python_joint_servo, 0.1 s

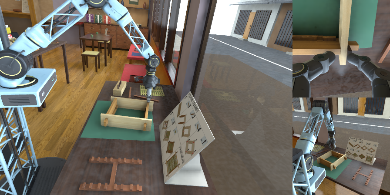R joints -4 45 5 95 1 38 -66, 779 121 114, 4 8 -100, 29 95 9, 23, tips 0 -24 176, 30 124 157, 0 22 177, -30 125 157. Torso joints 544. Camera 479 -937 663, 23 86 -45, 97 -21 9
arm.servo_j([-0.071, 0.779, 0.095, 1.653, 0.013, 0.658, -1.149])
arm.gripper.move(0.023)
arm.move_thumb(0.000, -0.024, 0.176)
arm.move_index(0.030, 0.124, 0.157)
arm.move_middle(0.000, 0.022, 0.177)
arm.move_ring(-0.030, 0.125, 0.157)
torso.move(0.544)

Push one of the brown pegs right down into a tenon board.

arm.servo_j([-0.081, 0.785, 0.084, 1.649, 0.003, 0.668, -1.140])
arm.gripper.move(0.026)
arm.move_thumb(0.000, -0.025, 0.175)
arm.move_middle(0.000, 0.024, 0.180)
arm.move_ring(-0.030, 0.124, 0.157)
